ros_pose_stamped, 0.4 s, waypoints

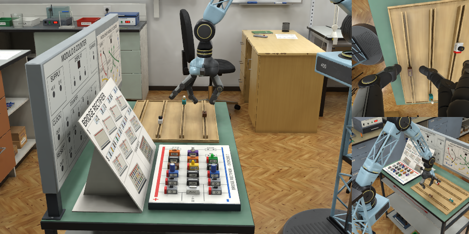R 624 -176 118, 0 0 -100, 91 -41 0, 45, tips 0 -35 176, 30 125 156, 0 33 178, -30 125 157. Camera 1096 1321 630, -22 -91 -35, -97 23 -1
pose: {position: {x: 0.6239, y: -0.1760, z: 0.1178}, orientation: {x: 0.841, y: 0.541, z: -0.001, w: 0.001}}
gripper: {position: 0.0449}
thumb: {thumb_x: 0.0000, thumb_y: -0.0351, thumb_z: 0.1759}
index: {index_x: 0.0303, index_y: 0.1250, index_z: 0.1565}
middle: {middle_x: 0.0000, middle_y: 0.0331, middle_z: 0.1782}
ring: {ring_x: -0.0303, ring_y: 0.1248, ring_z: 0.1569}

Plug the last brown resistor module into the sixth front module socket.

pose: {position: {x: 0.6028, y: -0.2264, z: 0.0820}, orientation: {x: 0.802, y: 0.598, z: -0.003, w: -0.001}}
gripper: {position: 0.0451}
thumb: {thumb_x: 0.0000, thumb_y: -0.0352, thumb_z: 0.1757}
index: {index_x: 0.0303, index_y: 0.1251, index_z: 0.1564}
middle: {middle_x: 0.0000, middle_y: 0.0331, middle_z: 0.1780}
ring: {ring_x: -0.0303, ring_y: 0.1248, ring_z: 0.1571}
